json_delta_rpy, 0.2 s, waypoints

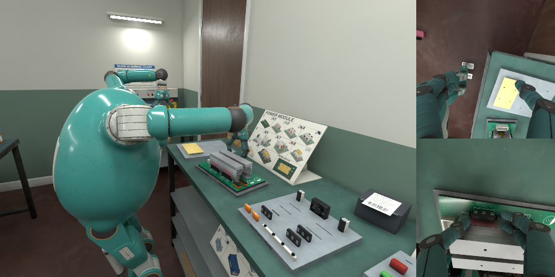R 527 -43 75, -18 -4 -98, 35 -94 -3, 54, tips 0 -36 146, 12 35 147, -12 35 147. L 267 403 220, -1 0 -100, 99 15 -1, 105, tips 0 62 145, 12 -61 147, -12 -61 147. Base. Camera -19 -864 482, 41 86 -31, 91 -42 2

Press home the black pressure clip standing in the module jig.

{"right": {"position": {"x": 2.8, "y": -15.6, "z": 1.6}, "rotation": {"roll": 0.5, "pitch": 0.1, "yaw": -0.2}, "thumb": {"thumb_x": 0.0, "thumb_y": -0.3, "thumb_z": 0.0}, "index": {"index_x": 0.0, "index_y": -1.1, "index_z": -0.5}, "middle": {"middle_x": 0.0, "middle_y": 0.4, "middle_z": 0.0}}, "left": {"position": {"x": 0.0, "y": -0.5, "z": -0.4}, "rotation": {"roll": -0.2, "pitch": 0.0, "yaw": -0.2}, "thumb": {"thumb_x": 0.0, "thumb_y": -0.5, "thumb_z": -0.4}, "index": {"index_x": 0.0, "index_y": -0.4, "index_z": -0.1}, "middle": {"middle_x": 0.0, "middle_y": -0.4, "middle_z": -0.1}}, "base": {"forward": 0.0, "left": -0.4, "turn_left": 0.0}}
